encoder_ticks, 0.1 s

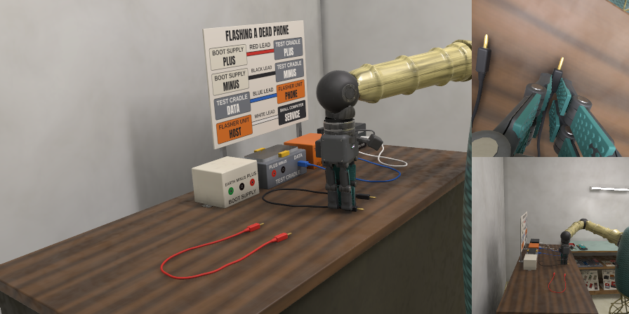R joints 103 56 78 128 -84 -85 -126, 575 -190 24, 0 0 -100, -28 96 0, 10. Torso joints 624. Base. Camera -106 685 400, 74 -63 -24, -67 -74 -8
3223,2682,2940,3502,1088,1083,620,10,624,0,0,2048

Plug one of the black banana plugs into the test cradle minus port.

3230,2682,2942,3498,1097,1079,616,0,624,0,0,2048
